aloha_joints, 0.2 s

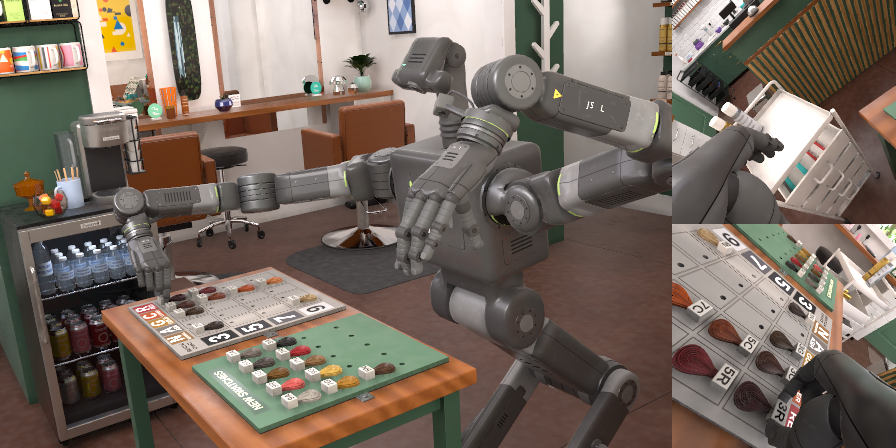R joints 85 49 -67 39 111 -100 -98, 544 -435 878, 0 0 -100, 0 100 0, 12, tips 16 28 124, 15 65 126, 7 45 63, -10 43 56, -22 42 51. L joints 3 111 30 98 105 -76 19, 440 433 1149, 0 0 -100, -100 0 0, 96, tips 15 12 123, 21 -106 124, 4 -106 125, -13 -107 122, -28 -104 102. Torso joints 226. Base. Camera 1007 1127 1430, -50 -83 -26, -84 53 -8
[0.046, 1.943, 0.522, 1.716, 1.826, -1.322, 0.331, 1.00, 0.015, 0.012, 0.123, 0.021, -0.106, 0.124, 0.004, -0.106, 0.125, -0.013, -0.107, 0.122, -0.028, -0.104, 0.102, 1.475, 0.855, -1.167, 0.681, 1.932, -1.737, -1.705, 0.12, 0.016, 0.028, 0.124, 0.015, 0.065, 0.126, 0.007, 0.045, 0.063, -0.010, 0.043, 0.056, -0.022, 0.042, 0.051, 0.226, 0.000, 0.000, 0.000]

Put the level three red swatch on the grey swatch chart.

[0.044, 1.944, 0.523, 1.715, 1.827, -1.321, 0.331, 1.00, 0.015, 0.012, 0.123, 0.021, -0.106, 0.124, 0.004, -0.106, 0.125, -0.013, -0.107, 0.122, -0.028, -0.104, 0.102, 1.477, 0.855, -1.165, 0.679, 1.933, -1.741, -1.704, 0.15, 0.016, 0.026, 0.124, 0.015, 0.067, 0.126, 0.006, 0.044, 0.063, -0.010, 0.043, 0.056, -0.021, 0.042, 0.051, 0.226, 0.000, 0.000, 0.000]
